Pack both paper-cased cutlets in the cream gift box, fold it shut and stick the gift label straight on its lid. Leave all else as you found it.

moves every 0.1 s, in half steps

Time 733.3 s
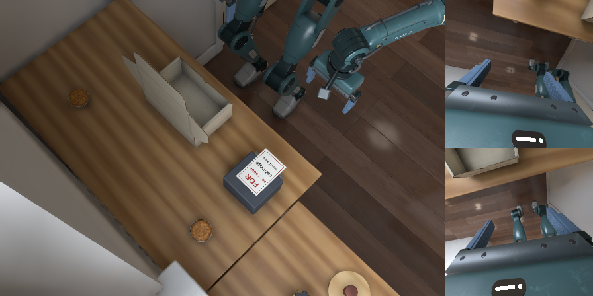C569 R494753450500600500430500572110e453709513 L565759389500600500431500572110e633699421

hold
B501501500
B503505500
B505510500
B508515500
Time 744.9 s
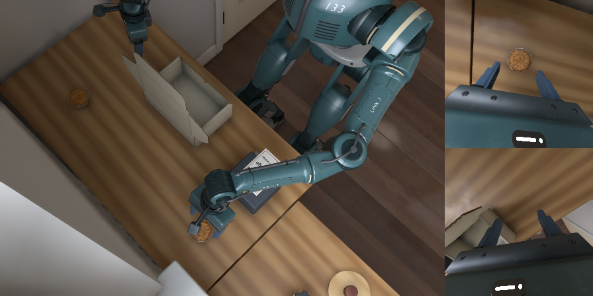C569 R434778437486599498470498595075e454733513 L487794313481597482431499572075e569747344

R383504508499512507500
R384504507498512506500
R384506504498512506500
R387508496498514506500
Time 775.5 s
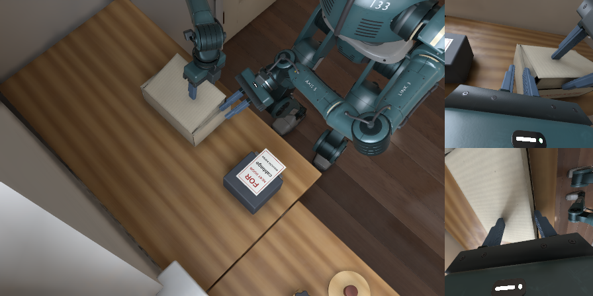C569 R485786405492599492570511570062e476734485 L501787389421539453448499586018e586747356

R504518504529500470500 L524472494
R503516503523500477500 L536466492497502495500
R501516501515500486500 L546480482482508490500e524464479
L545498470464512484500e523460480
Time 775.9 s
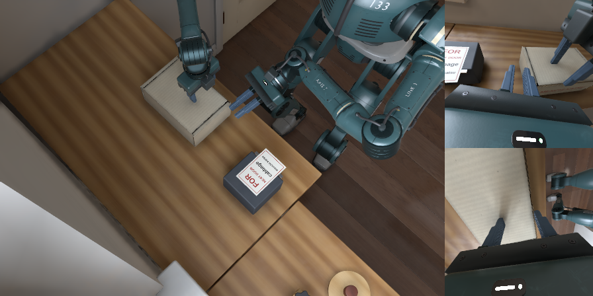C569 R486789405506600506571491570062e477736478 L508782386422540452452509587018e590743352

R497488503 L543508463455516481500e520458483
R489464504e500482503 L542510465455516479500
R461450508496500502500 L543508466455516479500
R434450511493500505500 L543506466453516480500
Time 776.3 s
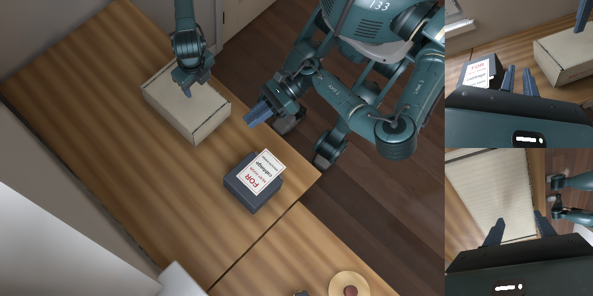C569 R480782406505600505571493570062e477733479 L517783379421535449466544583018e594734348

R419458516495500506500 L543510466452516479500
R414460515495500506500 L542508465453516477500
R414460515495500506500 L542510465455516479500
R420464518495500506500 L543510466455516479500e533490484
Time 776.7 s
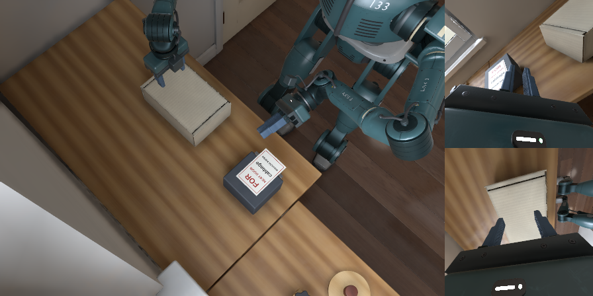C569 R463773410501600501571498571062e476730483 L526785372420529448484573566018e599728346

R448478510 L543510466455516479500e547510477
R480492504 L543510466455516479500e555516474
L543510466453516480500e561518474
L543510466453516480500e561512476
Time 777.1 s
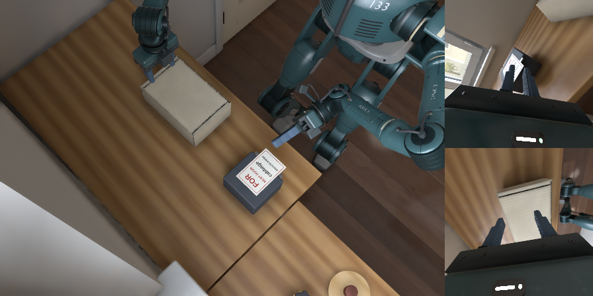C569 R458771411500600500571500571062e476728483 L535787365417524449502592539018e610730341

L543512466455516479500e565514480
L541510469456516480500e568514483
L527508481471510488500e549510487
L509502492
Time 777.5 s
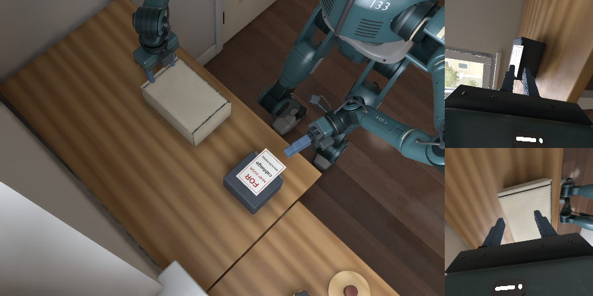C569 R459771411500600500571500571062e476728483 L542789360415520451515598515018e623732338

hold
hold
L500500500
hold
R500500500500500500466 L491502495500500500514
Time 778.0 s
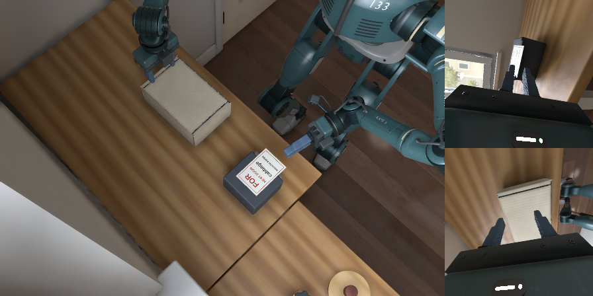C569 R459771411500600500571500571062e476728483 L542788360415520451515598514019e623732338

L477504487500502500500e508510497
L466504481e510520498
L469504481e511520496
L474502485e504514498
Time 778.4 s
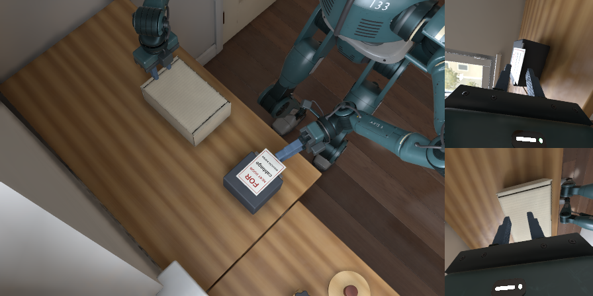C569 R459771411500600500571500571030e476728483 L535789356415520452515598514032e624735337

L475500486e499510499
L481502488e499506499
L490500494e500502500
Le501498499
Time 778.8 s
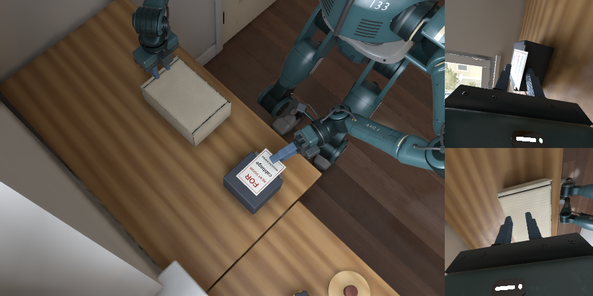C569 R459771411500600500571500571028e476728483 L532789354415520452515598514032e624737337

hold
hold
L500500500500500500468
hold
hold
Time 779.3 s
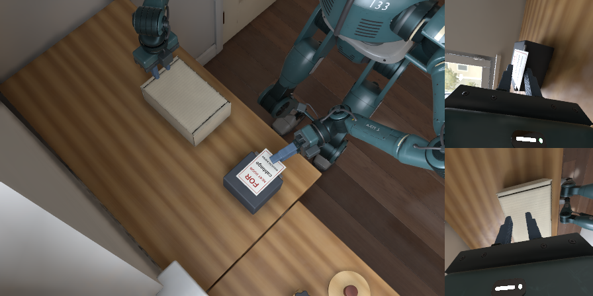C569 R459771411500600500571500571028e476728483 L532789354415520452515598514021e624737337

hold
hold
hold
L501496501
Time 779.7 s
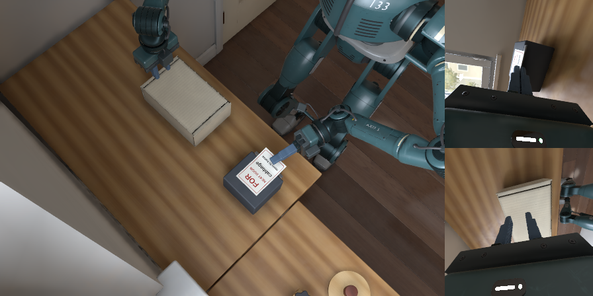C569 R459771411500600500571500571028e476728483 L532789354415520452515598514000e624737337

L503488505e511500496
L506478508e522504496
L509472511e532508494
L510464509e534506495
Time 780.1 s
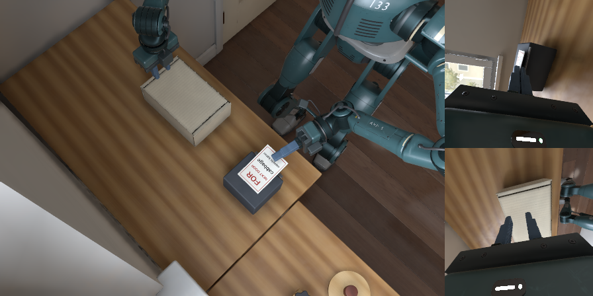C569 R459771411500600500571500571028e476728483 L533785355414520452515598514000e628737337

L513460512e530500497
L516450515500500500500
L519438517
L515446516
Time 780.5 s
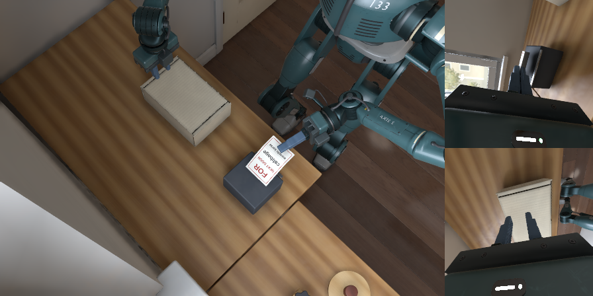C569 R459771411500600500571500571028e476728483 L536777358414520452515598514000e633735336

L509472508
hold
hold
hold
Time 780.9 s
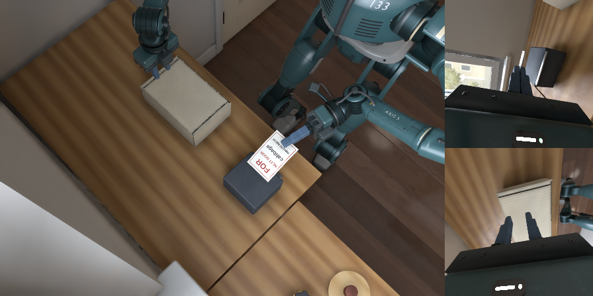C569 R459771411500600500571500571028e476728483 L538771360414520452515598514000e634733336

hold
L470500524
L439500548e400502510
L423500563e378504520
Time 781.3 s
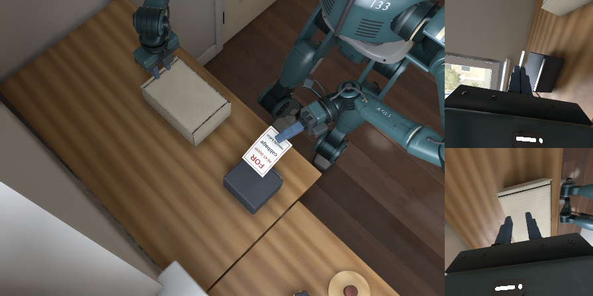C569 R459771411500600500571500571028e476728483 L532771364414520453515598514000e625734337

L424498561500498500500e385506527
L427500561e393516533
L427502561e402518539
L427502561e411512544
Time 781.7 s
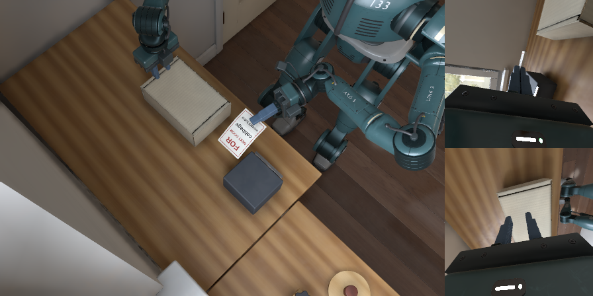C569 R459771411500600500571500571028e476728483 L516771377415520452515598514000e602736344

L429500560e417510549
L427498558501498501500e424510550
L427500558e428512554
L429500560
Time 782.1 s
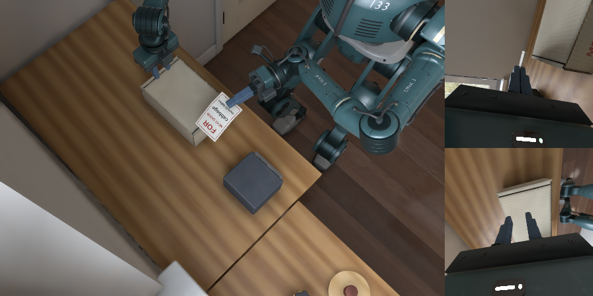C569 R459771411500600500571500571028e476728483 L503771387415520451515598515000e586739355

L429502560
L429500560500500500500
L429500560e445512571
L429502560e449506572
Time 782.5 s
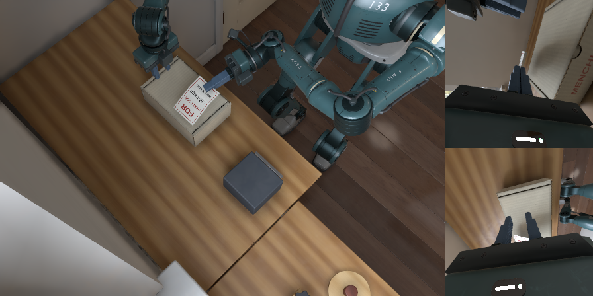C569 R459771411500600500571500571028e476728483 L486772401416520450515598515000e573742368

L432500555500500500500
L458502535
L484498512
hold
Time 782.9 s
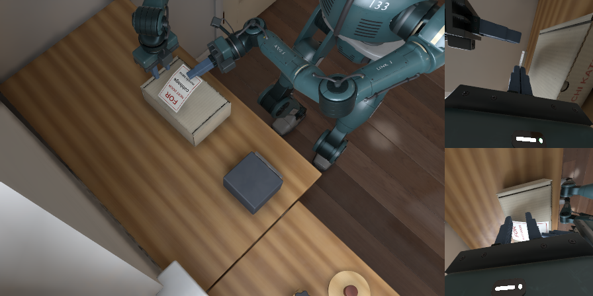C569 R458771411500600500571500571028e476728483 L477772409416520450515598515000e567743378

hold
hold
hold
L501516501
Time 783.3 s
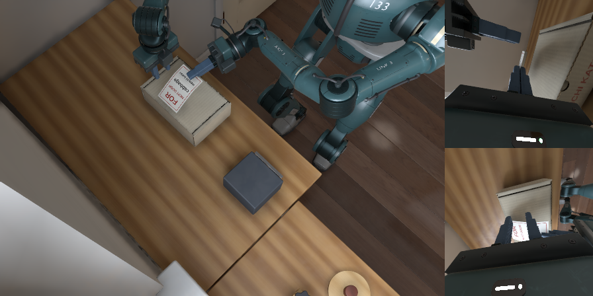C569 R459771411500600500571500571028e476728483 L477772409416520450515598515000e567743378

R503502497 L506532502
R513514485 L507538507
R525528472 L507534507
R533536465 L509532508
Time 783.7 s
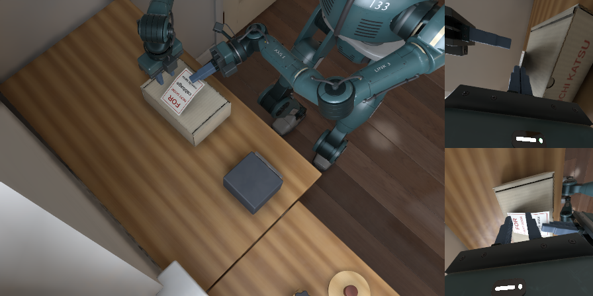C569 R461774408500600500571500571028e476730481 L478778410416520450515598515000e567747379

R535536464 L509530508
R535536464 L509526508
R532534467 L506524505
R520522478 L503516503
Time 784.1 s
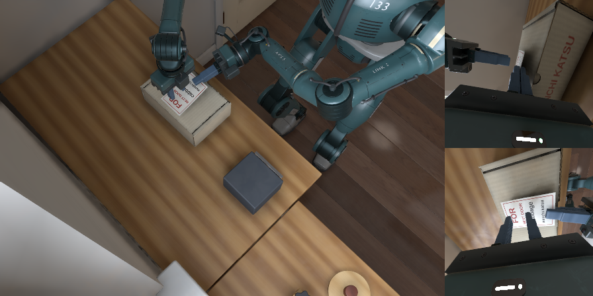C569 R469782400500600501571500571028e477732475 L480785411416520450515598515000e567750380

hold
hold
hold
R500516500 L500500500500500500512
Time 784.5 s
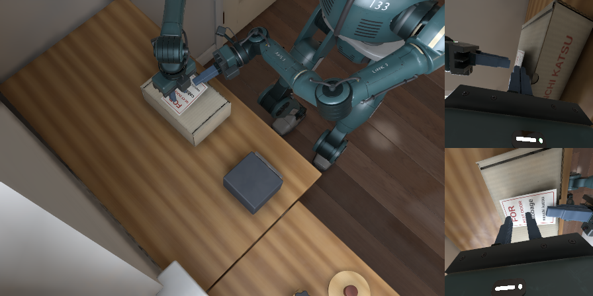C569 R469783399500600500571500571028e477733475 L480785411416520450515598515002e567751380

R500532500
R499538501 L500498500
R499528501
R500520500
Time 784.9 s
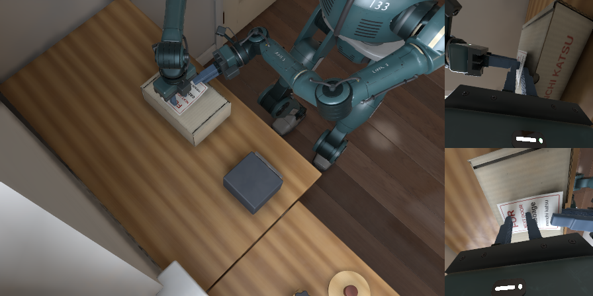C569 R469789400500600500571500571028e477736475 L480785411416520450515598515012e567751380

R500516500
R500512500 L506498505e497492503
R500512500500500500500 L512498513
L518500519
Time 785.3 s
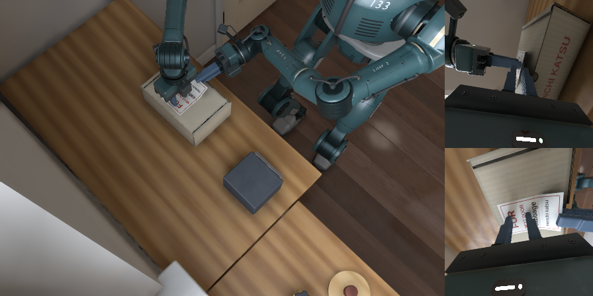C569 R469790399499600500571501571028e477736475 L482784413416520450515598515012e567750381

L523502523
L526500528
R500508500 L526500528
R503496503 L523500523
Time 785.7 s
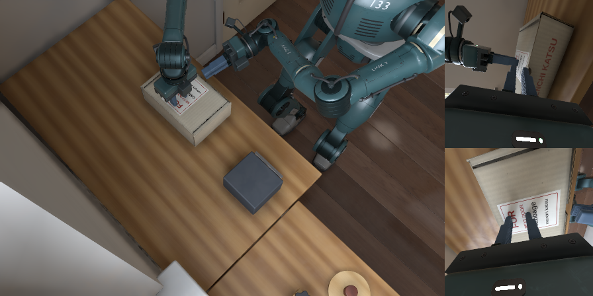C569 R469790400499600500571501571028e477736475 L487784418416520450515598515012e567751382

R509484508 L515502516
R529482528 L508500509
R547492547
R539508540
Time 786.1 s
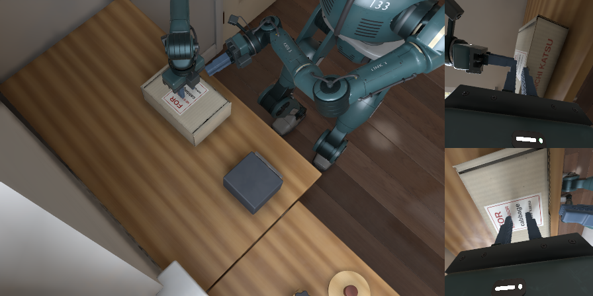C569 R475787405500600500571500571028e476735481 L489784420416520450515598515012e566752383

R518518519
R504520504
R500516500
R500510500
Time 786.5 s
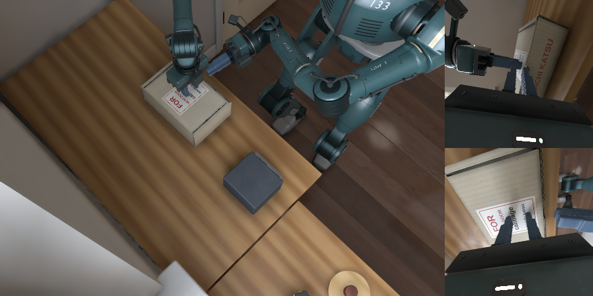C569 R477790407499600499571501571028e476736483 L489784420416520450515598515012e566751383

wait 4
L499502499
hold
hold
hold
R499478501501500499532 L525486472500500500540
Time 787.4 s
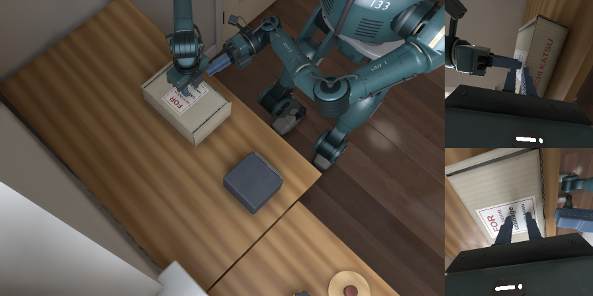C569 R477790407499600500571501571028e476737483 L489784420416520450515598515014e566752383

R495448506e500472503 L552472444500500500540e527472436
R483426517 L568464429500500500540e539460420
R468428533 L569462431499500501533
R453434547 L568462432
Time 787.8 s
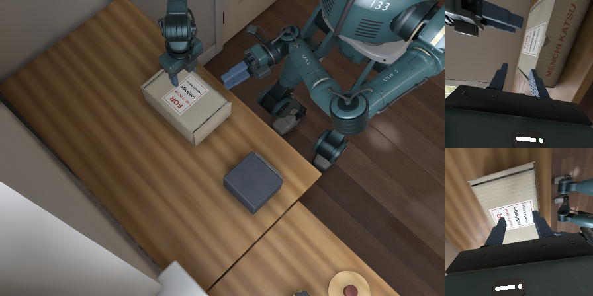C569 R473778411500600500571500571056e476731486 L501778407415520451515598515045e574745368

R448440553 L567464431
R447442554 L568464429e565462429
R452446551 L564466434
R469464532 L541478459
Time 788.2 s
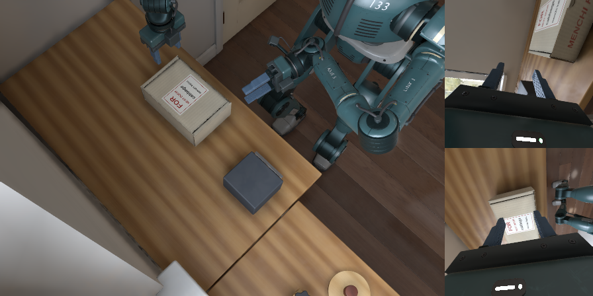C569 R463766421500600500571500571060e476727494 L515771394415520451514598515060e587738354

R488486513 L516492485
hold
hold
L500500500
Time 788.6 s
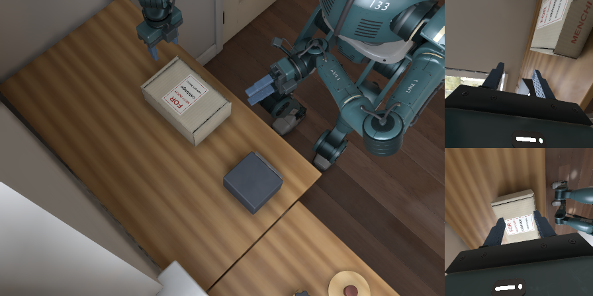C569 R461764423500600500571500571060e476727495 L517770392415520450514598514060e589737352

hold
R500502497 L500500500
hold
R500502500
hold
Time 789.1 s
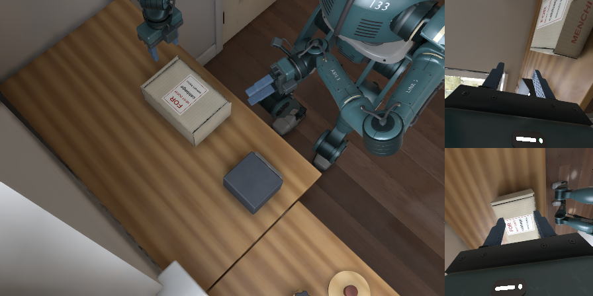C569 R461764423500600500571500571060e476727495 L517770392416520450514598515060e589737352

hold
hold
hold
hold
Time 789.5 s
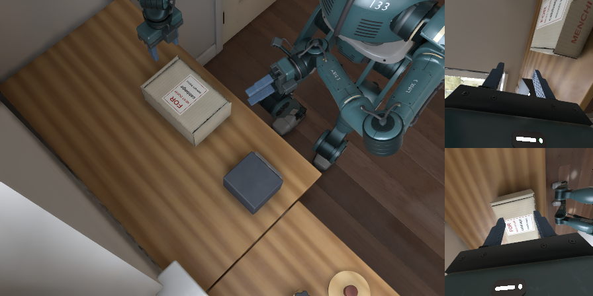C569 R461764423500600500571500571060e476727495 L517770392415520450514598515060e589737352

hold
hold
hold
hold
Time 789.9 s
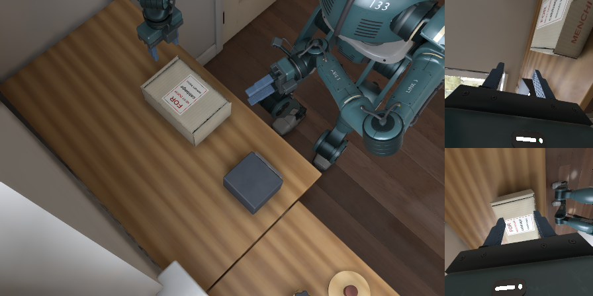C569 R461764423500600500571500571060e476727495 L517770392415520450514598515060e589737352

done
